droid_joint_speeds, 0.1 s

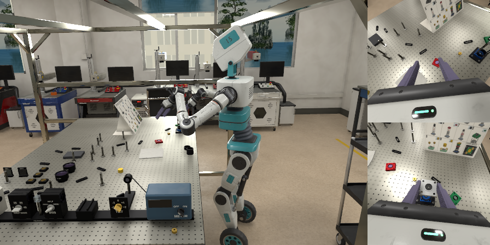R joints 49 48 -56 124 -143 71 43, 535 -132 154, 67 27 -69, 38 -92 0, 53. L joints 46 49 -31 127 -130 91 37, 524 216 233, 65 -17 -74, -25 -97 0, 65. Torso joints 375. Base. Camera -357 1825 741, 38 -88 -29, -92 -39 -2

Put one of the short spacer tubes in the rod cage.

[-0.10, 0.00, -0.04, -0.04, -0.11, -0.10, 0.00, 0.66, 0.00, 0.00, 0.00, 0.00, 0.00, 0.00, 0.00, 0.49, -0.001, 0.000, 0.000, 0.00]
